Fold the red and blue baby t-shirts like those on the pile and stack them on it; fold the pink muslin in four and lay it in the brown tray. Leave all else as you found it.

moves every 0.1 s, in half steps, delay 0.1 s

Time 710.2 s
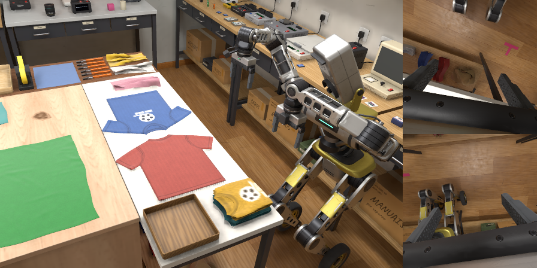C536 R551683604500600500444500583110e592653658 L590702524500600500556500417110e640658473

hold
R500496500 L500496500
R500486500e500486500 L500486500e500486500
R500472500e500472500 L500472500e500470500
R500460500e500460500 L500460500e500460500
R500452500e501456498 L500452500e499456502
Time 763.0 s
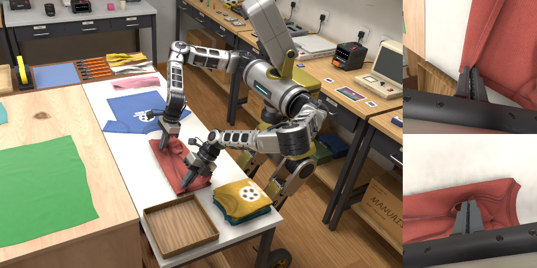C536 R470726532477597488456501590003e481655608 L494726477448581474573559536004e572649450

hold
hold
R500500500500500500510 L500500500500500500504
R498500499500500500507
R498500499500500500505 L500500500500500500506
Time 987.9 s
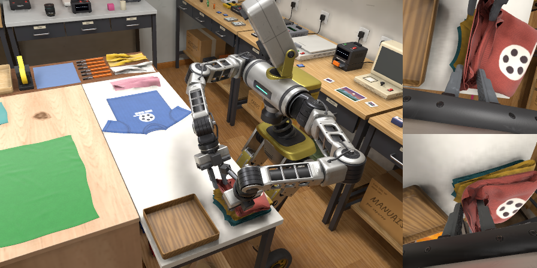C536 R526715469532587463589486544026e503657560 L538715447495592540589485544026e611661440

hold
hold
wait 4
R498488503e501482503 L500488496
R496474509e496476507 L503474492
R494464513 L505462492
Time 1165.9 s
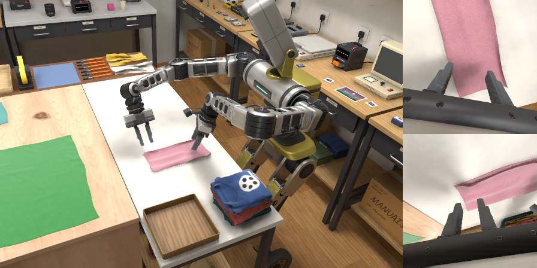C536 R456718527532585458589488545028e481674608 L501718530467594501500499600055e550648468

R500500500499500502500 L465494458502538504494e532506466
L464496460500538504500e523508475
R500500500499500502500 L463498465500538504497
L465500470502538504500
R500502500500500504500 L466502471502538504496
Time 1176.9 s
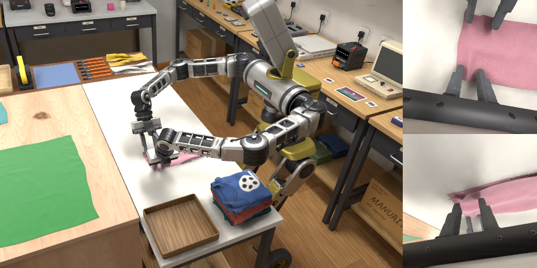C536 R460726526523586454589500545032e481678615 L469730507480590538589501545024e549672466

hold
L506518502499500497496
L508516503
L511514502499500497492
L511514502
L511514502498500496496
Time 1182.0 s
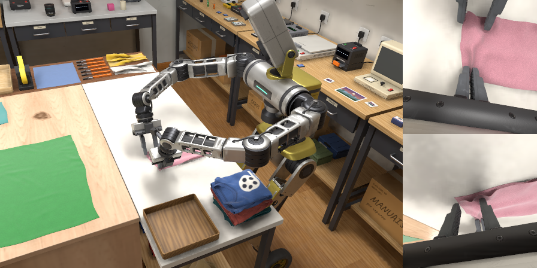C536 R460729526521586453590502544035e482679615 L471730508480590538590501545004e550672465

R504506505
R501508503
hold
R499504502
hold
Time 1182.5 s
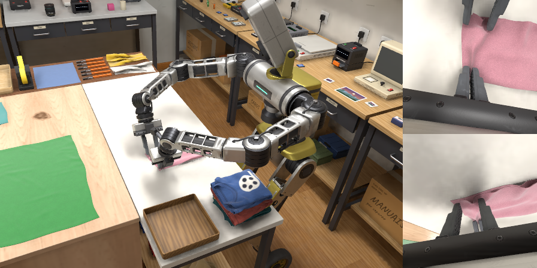C536 R461729527523586454590499544031e482679616 L471730508480590538589501545004e550672465

R500504500500500500503
hold
R499510497
R499514497502500501497
R501514498
R501516498
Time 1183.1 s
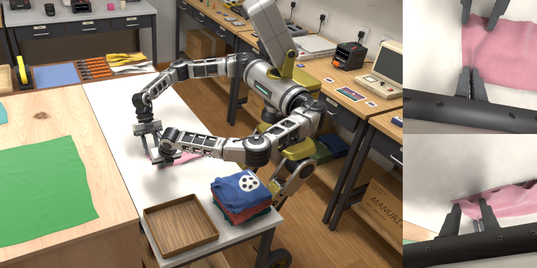C536 R461729527523586454590499544032e482679616 L471730508480590538590501545004e550672465

hold
R502518497
hold
hold
R501518498501498498503
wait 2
R501518498502500501497
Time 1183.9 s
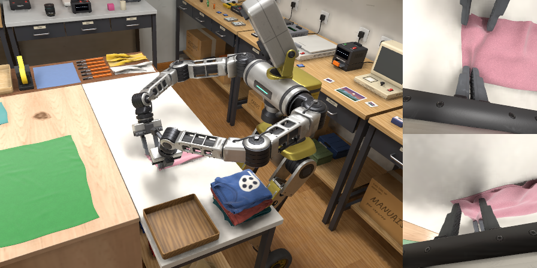C536 R461729526524585454590499545034e482679615 L471730508480590538589501545004e550672465

hold
hold
R501518498503500499497
R503518499
R504518500502500501497
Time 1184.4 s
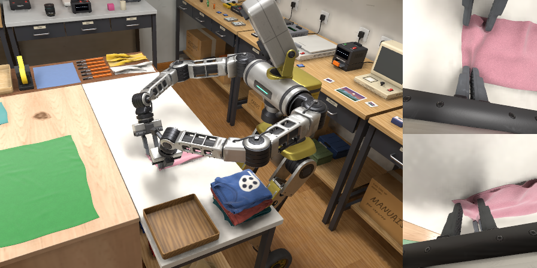C536 R461729526524585454590499544028e482679615 L472730508480590538589501545004e550672465

R506518502
R506518502501500498496
R508518503
R506520502
R506520502
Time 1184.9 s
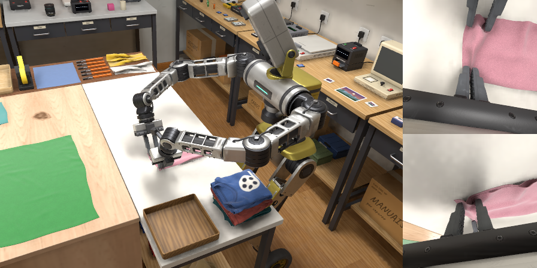C536 R462729527524585453590499544021e482680616 L471730508480590538590501545004e550672465

hold
hold
R498502499500500500500
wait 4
R498502499
hold
hold
hold
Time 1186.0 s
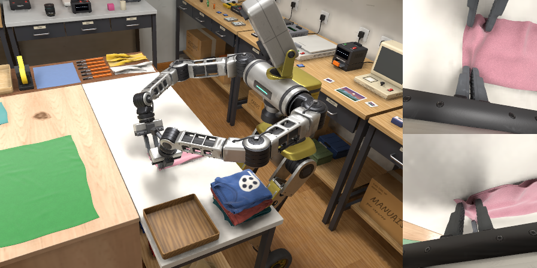C536 R462729527523585453590500544021e482680617 L471730508480590538590501545004e550672465

R502510501502500501503 L503506499
R504518500502500501506 L502500501
R503520502 L501490503
R503520502503498499504 L500482504
L498480503503500499500
R502520501503500499503 L496482502504500500500
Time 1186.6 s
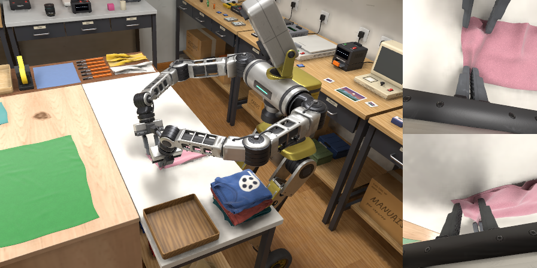C536 R462729526523585453590500544031e482680617 L472728509481591538590500544004e550670465

L496482500504500500500
L496484500504500500500
L497492501
L497498501
hold
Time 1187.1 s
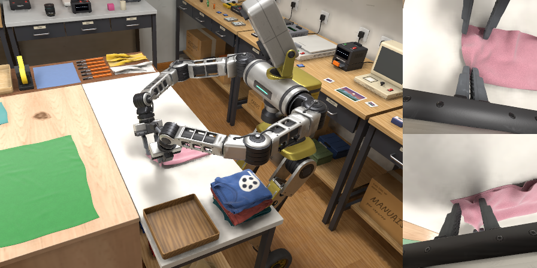C536 R462729526523585453590500544034e482680616 L471723509481589541590499544004e550669464

hold
hold
hold
hold
L497504501
hold
L498502499
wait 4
R503520502502500501496
R506520502
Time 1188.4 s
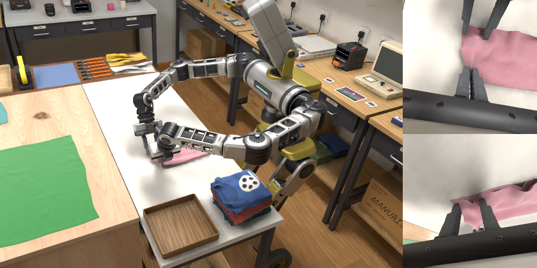C536 R462729526523585453590500544033e482680616 L471723509481589541590499544004e550669465

R508522503502500501490
R509522504
R509524504503498499490
R508524503504500500496
hold
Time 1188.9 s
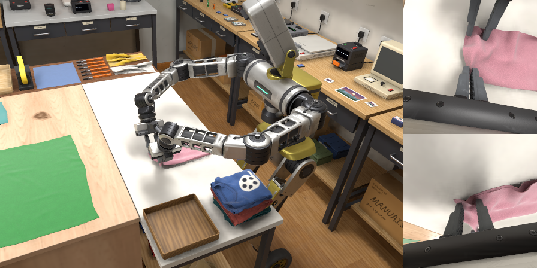C536 R463729527523585453590500544020e482680617 L471723509481589541590499544004e550669465

hold
R503524502506498502500 L497500501506500502500
R502524501511498505506 L496496502511500505500
R501524498516498505500 L496494502513500509500
R503524499517498506504 L496492502515500510500
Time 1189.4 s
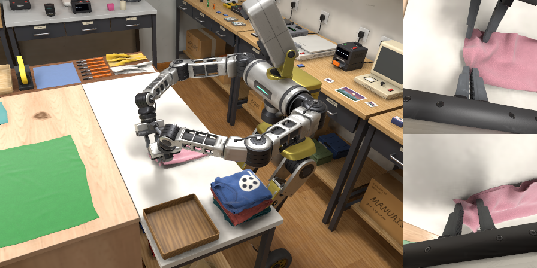C536 R463730526521588458590500545026e481678615 L471722510477586547590500544004e552671463

R500524500518498509500 L496490502518498509500
R500522500519498507504 L495490504518500509500
R498522499521500509500 L495492504516500508500
R498522499520500510503 L493492503513500506500
R497522501518500509500 L494492501511500505500
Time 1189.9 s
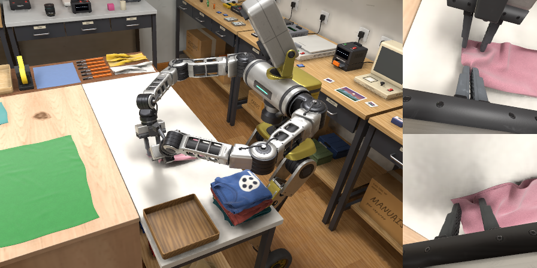C536 R463730526514595473589500545036e481674608 L470720511471576558589500545004e555676460

R497522501515500507500 L494492501511500505500
R497522501508500505500
hold
R497520501502500501500
hold
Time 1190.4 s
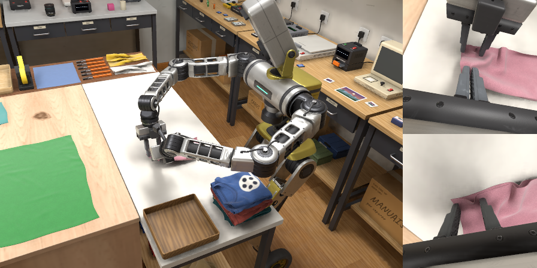C536 R462730526512597479589499545036e481673605 L469718511469572562589500545004e556677460

hold
R499520502501500503497 L497496501
R501520503502500501504 L497492501
R502520504500500500500 L499492502
R504520505500500500495 L500494500
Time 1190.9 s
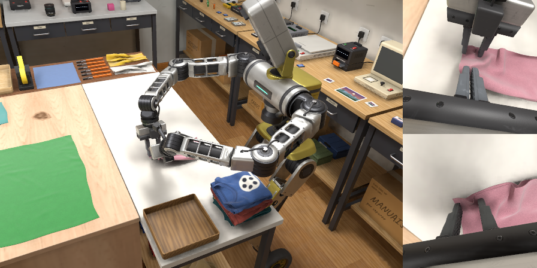C536 R463730526511597479589499545030e481673605 L469717511469572562589500545004e556676460

R507520504 L500496500
R507520504502500501494 L500498500
R510520506 L502498501
R507520507
R507522507 L501500498
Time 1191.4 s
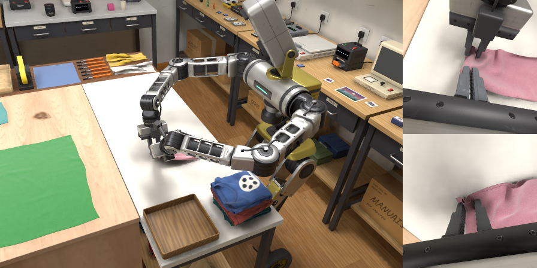C536 R464730526510597479589500545018e481673606 L470716511469572562589500545004e556676459

hold
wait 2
R504520505501500498497
R506518506
R507518507503500499494
R506516506503500499500
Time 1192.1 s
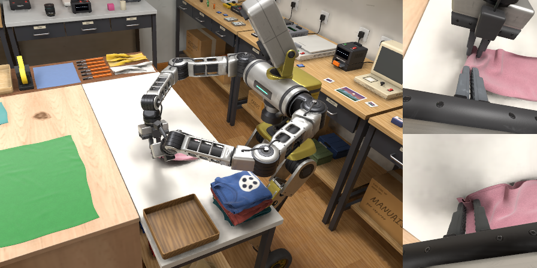C536 R465730527511597478589501545015e481673607 L470716511469572562589500545004e556676459

R506516506503500499494
R507514507501500498494
R506514506501500498495
R504514505501500498495
hold
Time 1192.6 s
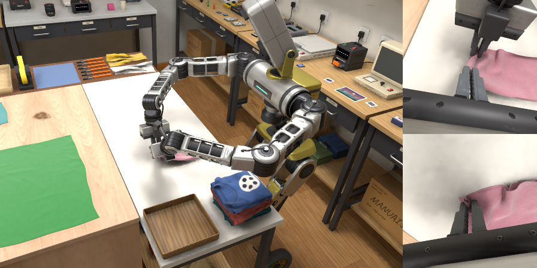C536 R466730528511597478589500545008e481673608 L470716511469572562589500545004e556676459

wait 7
R501502503500500500500 L501500498499500502500
R501492503498500499500 L502500497496500502500
R497480501494500498500 L505498496493500500500
R497468501491500499500 L507496497493500500500
R499462502490500501500 L508496498490500501500
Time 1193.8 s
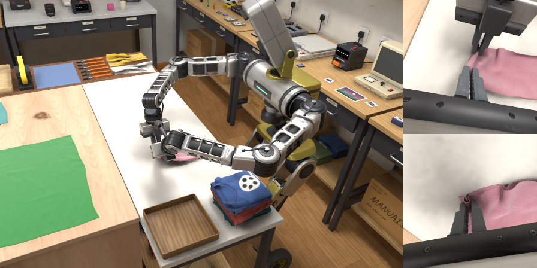C536 R465727528511596475589501545007e481672611 L471715511469574559590502545004e557674458

R500462500492500502500 L511496498489500502500
R502462501491498503500 L514492500489500502500
R505462503488498504500 L516490498490498505500
R508464505488500504500 L516488501490498505500
R510468506491500503500 L518486502491500503500
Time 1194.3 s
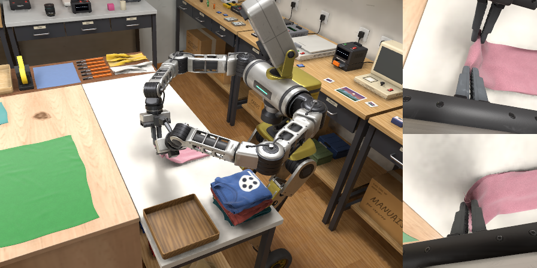C536 R466718528509594467589507545007e481669616 L474714510467578552589508545004e560671456

R511472505491500503500 L515486503491500503500
R509478504493500503500 L513490501492500502500
R505488503496500502500 L507494500
hold
L500500500
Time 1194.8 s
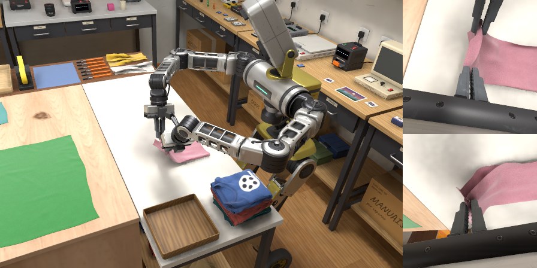C536 R468711530506592461589513544008e481667621 L477711511464581546589514544004e562667454

hold
R500500500
hold
L500500500
R500498500 L502498501499500502500
hold
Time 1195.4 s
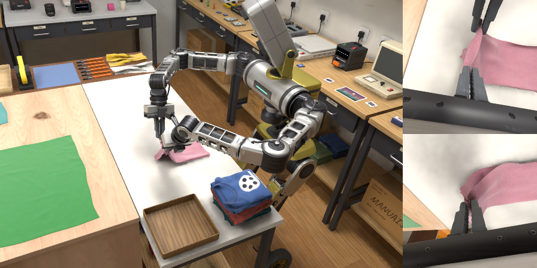C536 R468711530506592460589513544007e481668621 L477711511464581547589514544004e562667454

L500500500
hold
hold
hold
R495510497498498496500 L495512497500500496500
R487520494497498493500 L487524494498500492500
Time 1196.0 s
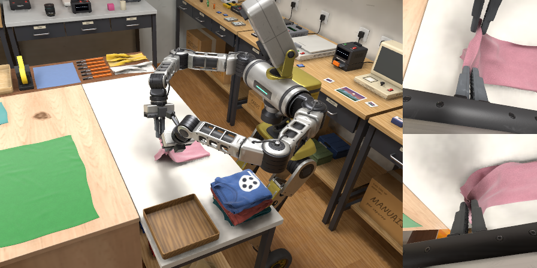C536 R468711529507591460588513545007e481668621 L477711511465581546589513544004e562667454

R483526494498500492500 L485532493497500491500
R485526493497500491500 L487530494497498491500
R487526494497500491500 L487530494497498491500
R487526494497500491500 L487528494497500491500
R489526495498500492500 L490530494497500491500
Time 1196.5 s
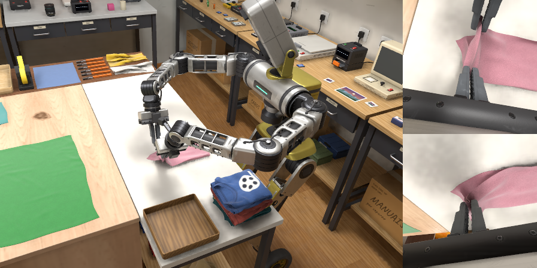C536 R464718528514590458589507545007e481672619 L474719509471585544589507544004e557669458

R491526496497500493500 L490530494497500491500
R489528498497500493500 L491530496495500492500
R489530498497500493500 L491528496495498492500
R492526497499500494500 L493524496495498492500
R492520497499500494510 L493520496497500493505
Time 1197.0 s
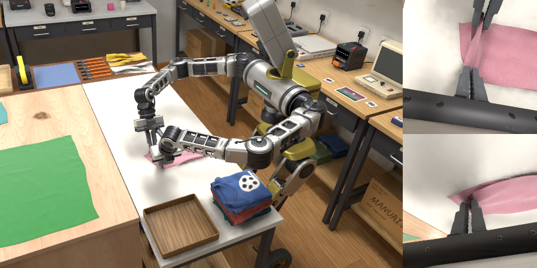C536 R462726527520587456589502545007e481677617 L471726508478589541589501545004e552672463

R494512498499500494500 L493514496499500494500
R492508497498500496500 L493510496498500496509
R493504496498500496500 L495504497498500496500
R493502496499500497508 L492502497499500497510
R491500496502500497500 L491500496499500497500
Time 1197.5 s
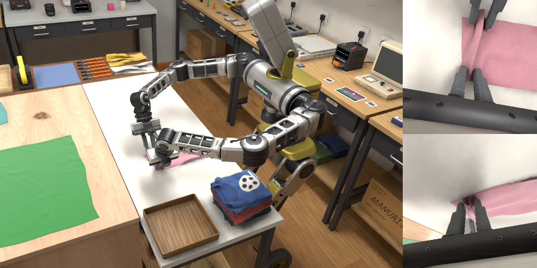C536 R460728526524586454589498545026e482679614 L469729507483590539589498545025e549673466

R489500495502500497509 L490502494499500497509
R490500494502500497500 L489500495
R492498495 L491500496501500498503
R494496498 L495496497502500501500
R497492501499500502504 L498492499501500503500
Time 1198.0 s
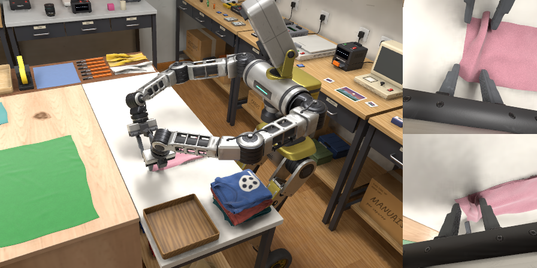C536 R457728525527586456589495545034e482679610 L467729506484590540589496544037e546673470

R500484500498500503500 L499484497
R501478503497500505500 L501478498500500504503
R500474504 L501472498
R501472506498500503500 L501470498501500503500
R501482503 L500480500
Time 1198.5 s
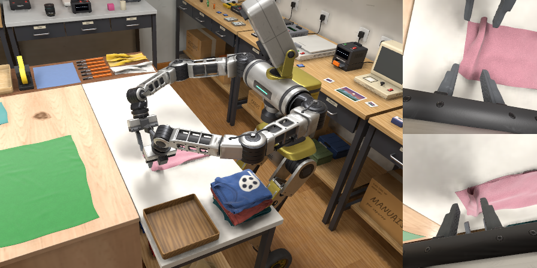C536 R457722526524586454589499545038e481676613 L467723505481590540590499545040e548670468

R500494500
hold
hold
R508496505500500500503 L508498505499500502500
R518494509500500500505 L518494509499500502503
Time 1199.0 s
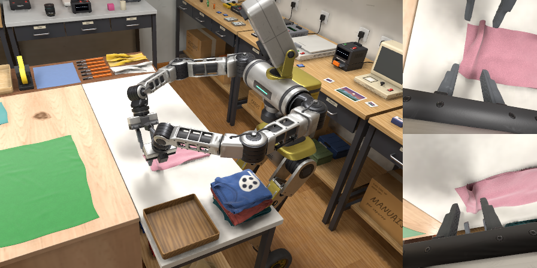C536 R457721526523586454589500545038e481676613 L467722505481590540590499545040e548670467

R523492512 L526492512
R525492513500500500503 L529492514498500499500e517482480
R528492516 L532494516
R532492516500500500503 L534496517498500499500
R534496517 L536498518
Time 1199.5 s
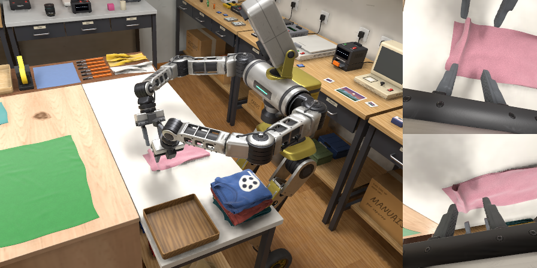C536 R465719530523586454589500545049e482675621 L476720509481590538589500545043e553666461

R536498518501500498503e504492531 L539502520498500499500
R541500521 L543506523498500499503
R541498521500500500503 L543510523
R537502519 L537514519498500499500
R532502516 L530516517
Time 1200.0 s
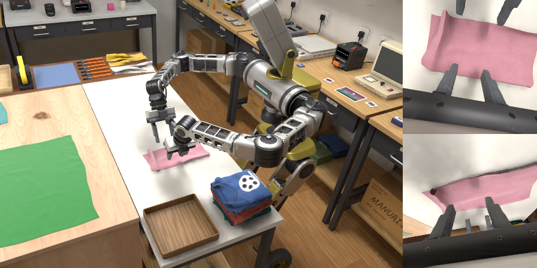C536 R475718535523586454590500544055e483674628 L486722515481591537589501545043e557665457

R524502511 L521520511
R516500508 L515522507
R510502506 L507526504
R507502504 L503526502
L502516501
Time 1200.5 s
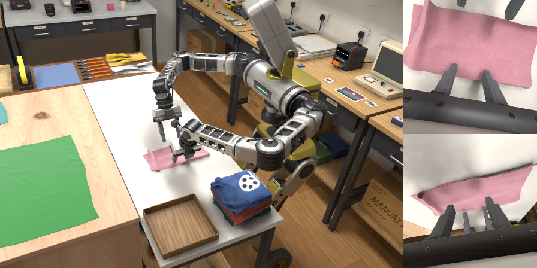C536 R480719537523586454590500544055e484675633 L490728517481591537589500545046e559668456

hold
hold
L500502500
L499508502
L498512503
L498512503
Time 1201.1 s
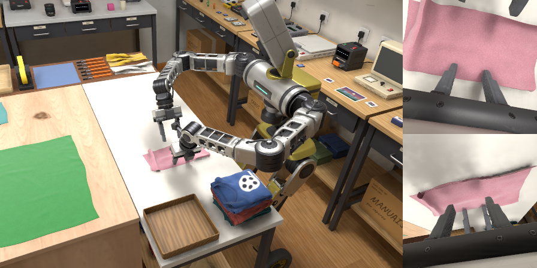C536 R480719537523586454590500545055e484675633 L490730517481591537589501545046e559669456

L499514502
R498502499 L499514502
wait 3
L501516503
hold
hold
L499514502498500499494
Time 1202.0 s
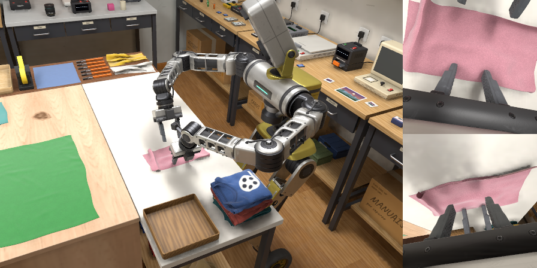C536 R480719537523586454589500545055e484675633 L490730517481591537589500545046e558669456

hold
L500516500
hold
L502516501499500502494
hold
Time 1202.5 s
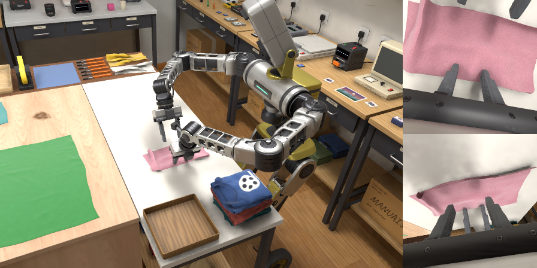C536 R480719537523586454589500545055e484675633 L489730518481591537589500545040e558669457

L500516500498500499494
L500518500
L500518500498500499497
hold
hold
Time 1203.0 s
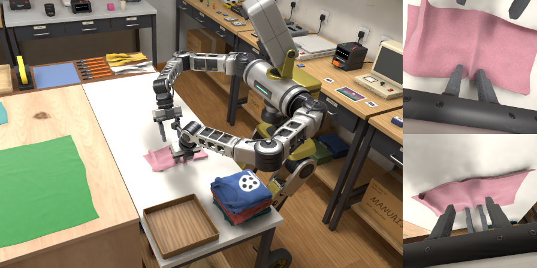C536 R480719537523586454589500545055e484675633 L489730518481591537589501545026e558669457

L500518500498500499497
L501516498
L501514498498500499494
hold
L501514498498500499497
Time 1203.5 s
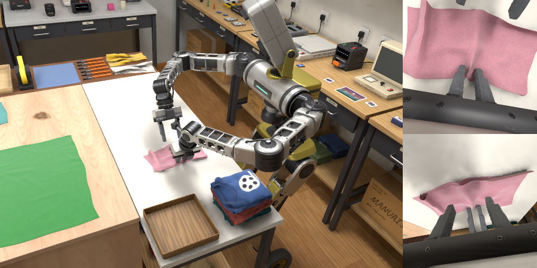C536 R480719537523586454590500545055e484675633 L489730518481591537589501545018e558669457

hold
L501512498498500499496
hold
L501514498500500500494
L501514498500500500494
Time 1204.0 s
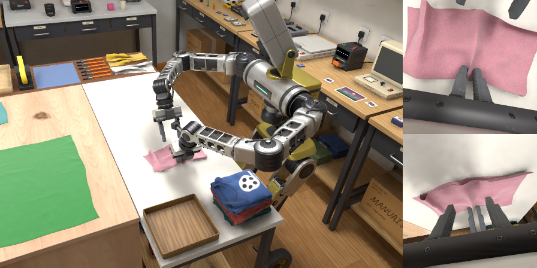C536 R480719537523586454590500545055e484675633 L489730518481591536589501545013e558669457

hold
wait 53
L501496498503500499500
L501490498506500502500
L500480500509500504495
L500470500514500504500
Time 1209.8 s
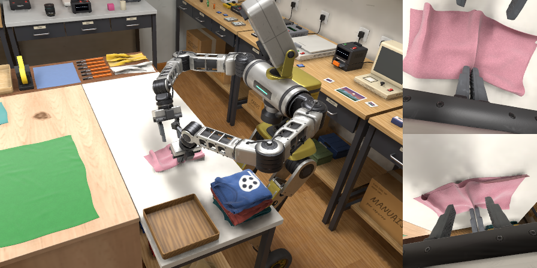C536 R480719537523586454589500545055e484675633 L490729518480590539589501545004e559669456

L500462500517500506500
L499462502518500509500
L499462502518500509500
L499466502518500509500
L499470502516500508500
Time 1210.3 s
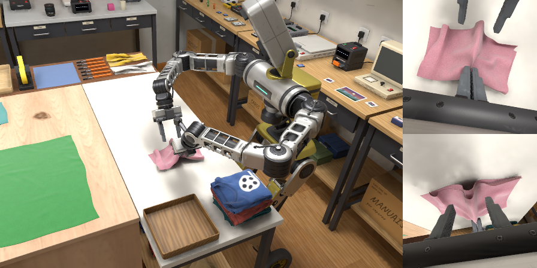C536 R480719537523586454589500545055e484675633 L489719518474582552589500545002e565670452

L499476502513500506500
L499486502508500503500
hold
hold
hold
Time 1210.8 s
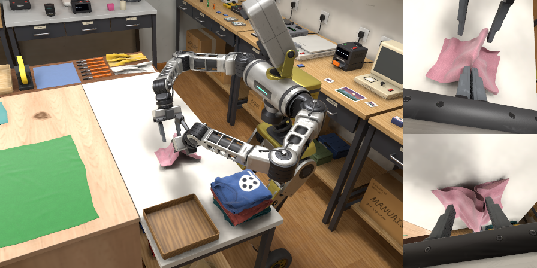C536 R480719537523586454590500545055e484675633 L489714518471575559589499545002e568672450

hold
R508502503502500501497
R514504504502500501494
R514504504502500501500
R511504505502500501491
R509504501502500501500
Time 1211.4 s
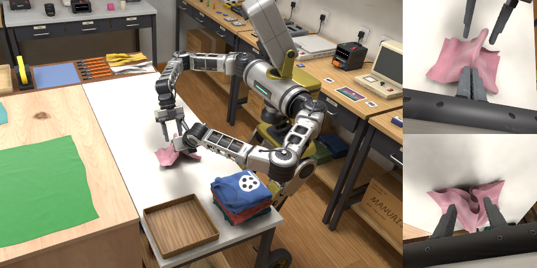C536 R482720538522586455589500545040e484675633 L489714518471575559589499545002e568672450

R507506500502500501491
R506506499502500501500
R504504500502500501500
hold
hold
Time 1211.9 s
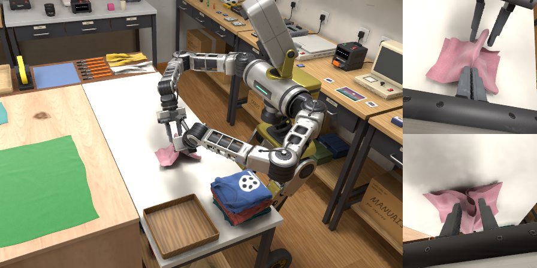C536 R484721538522587456590500545031e484675633 L489714518471575559589499545002e568672450

R500500500500500500494
hold
R500500500500500500493
hold
R500500500500500500494
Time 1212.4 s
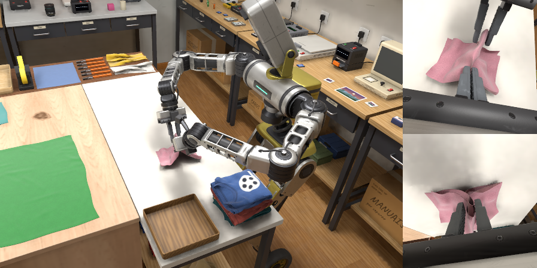C536 R484721538522587456590500545018e484675633 L489714518471575559589499545002e568672450

hold
hold
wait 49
R502500501500500500494
R502500501500500500494
R500500500500500500495
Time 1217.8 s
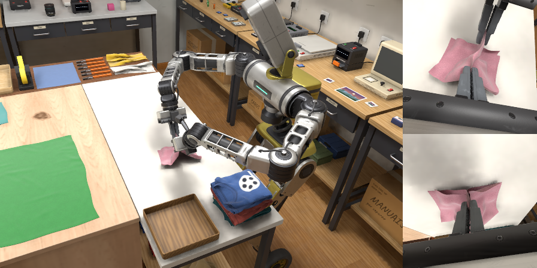C536 R484721538522587456589500545004e484675633 L489714518471575559589499545002e568672450

hold
hold
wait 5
R497490498 L503494499497500501500
R495478497 L506486499496500500500
R493470496 L506480499492500497500
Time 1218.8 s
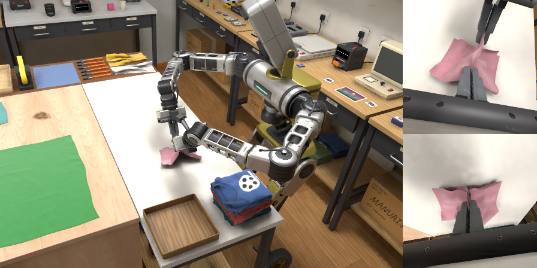C536 R484719538522587456589500545003e484674633 L490713518471576558589500545002e568671450

R493466496498500499500 L507478500492500495500
R492462497 L507474500491500496500
R492460497 L506470499491500496500
R496458495 L504464498491500496500
R498456496498500503500 L502462497489500498500
